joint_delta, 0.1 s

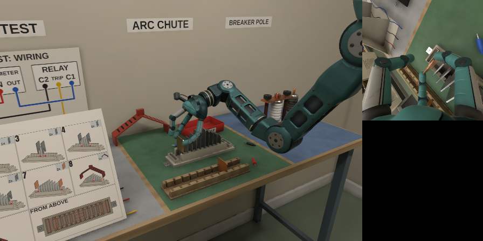R joints 12 24 95 75 -86 120, 565 98 962, 24 58 -78, -30 -71 -63, 51, tips 0 -29 150, 32 18 152, -30 17 152. Torso joints 666. Base. Camera 41 744 1361, 57 -73 -38, -79 -62 -1

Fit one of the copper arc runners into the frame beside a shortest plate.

R500495490501504485485t500500500i491495498m508496498 B500500500
